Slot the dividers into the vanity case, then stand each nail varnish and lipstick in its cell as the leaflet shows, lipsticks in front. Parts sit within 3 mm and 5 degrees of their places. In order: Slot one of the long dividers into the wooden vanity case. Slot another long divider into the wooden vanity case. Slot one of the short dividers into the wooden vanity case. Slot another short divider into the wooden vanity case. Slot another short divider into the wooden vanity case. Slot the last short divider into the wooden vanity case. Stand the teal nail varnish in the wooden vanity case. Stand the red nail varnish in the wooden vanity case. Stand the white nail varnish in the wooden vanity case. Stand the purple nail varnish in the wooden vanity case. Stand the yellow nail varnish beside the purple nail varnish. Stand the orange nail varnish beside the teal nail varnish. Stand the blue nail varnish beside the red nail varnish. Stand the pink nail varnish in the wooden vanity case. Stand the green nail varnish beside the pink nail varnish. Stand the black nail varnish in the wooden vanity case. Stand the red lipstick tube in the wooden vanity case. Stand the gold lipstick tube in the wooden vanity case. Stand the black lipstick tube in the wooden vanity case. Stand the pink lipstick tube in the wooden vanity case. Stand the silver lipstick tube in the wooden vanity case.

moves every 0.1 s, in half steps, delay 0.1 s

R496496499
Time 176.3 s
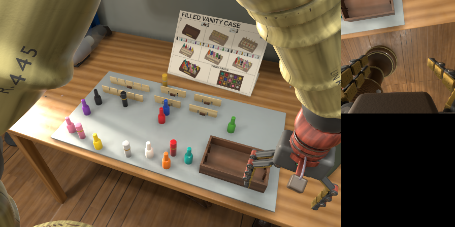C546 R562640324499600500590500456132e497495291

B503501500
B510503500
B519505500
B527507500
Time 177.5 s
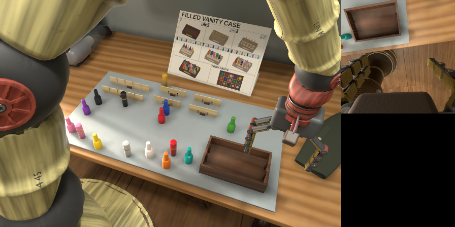C546 R566640348499600500590500456132e502495314

hold
hold
R483502517500504500460
R466506532500510500460
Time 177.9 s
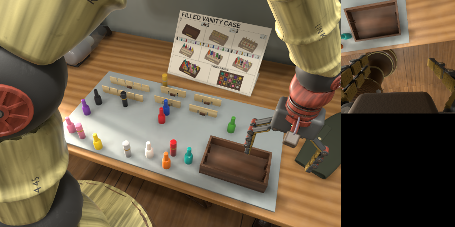C546 R566640348499600500589501455132e502495315

R443510551500518500460
R429514566500522500500
R419516574500524500500
R419518575502524501460
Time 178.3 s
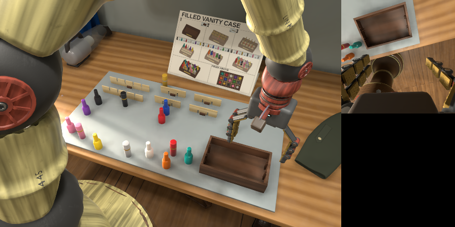C546 R554643360500600499582500443123e498495320

R419518575504524501460
R421518574504524501460
R421516574502524501460
R419518575502524501460
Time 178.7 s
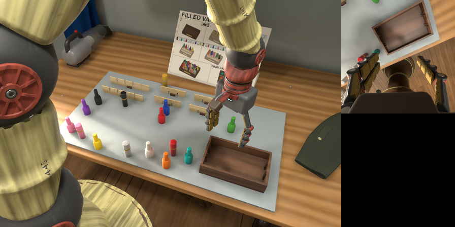C546 R538647376500600499571499429087e493496328

R419518575502524501460
R419518575502524501460
R420518576504524501462
R420518576503524503500
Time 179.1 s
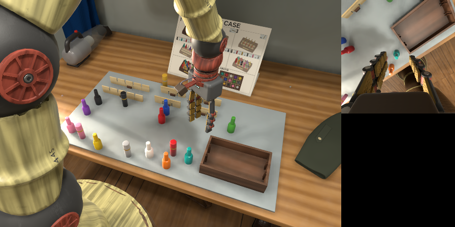C546 R521652393501600499557499418051e487499338

R421518574503526503500
R423518575502526501500
R423518575502524501500
R422518577504524501500
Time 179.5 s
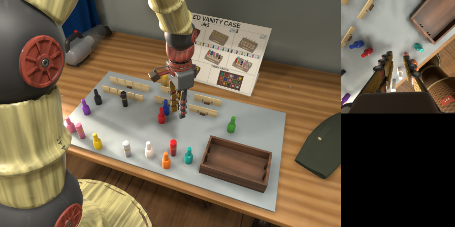C546 R504656409501600499540499408027e480503349

R423518575504524501500
R422518572501524503500
R424516573501526503500
R423518575504526501500
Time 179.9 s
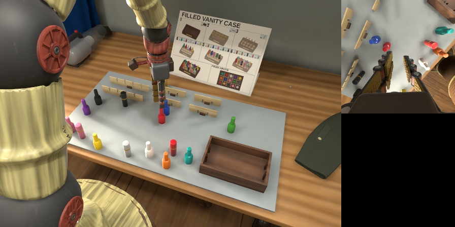C546 R487661425500600499523499403027e472509360

R423518575504524501500
R423516575502524501500
R423516575502526501500
R424518573501526503500
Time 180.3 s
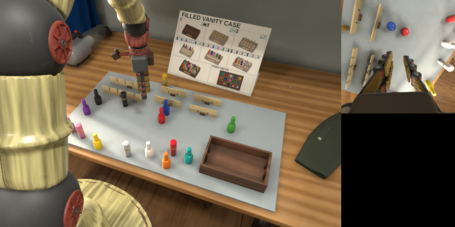C546 R471665442501600499505499400027e464517370

R424518573503524503500
R423516575504524501500
R423516575502524501500
R424516573502524501500
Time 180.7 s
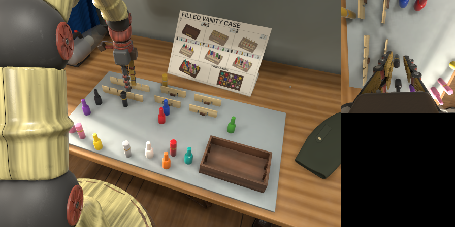C546 R454670459500600499486499401027e455527380

R426518572502524501500
R430516569504524501500
R445512553504518501500
R463506533502512501500
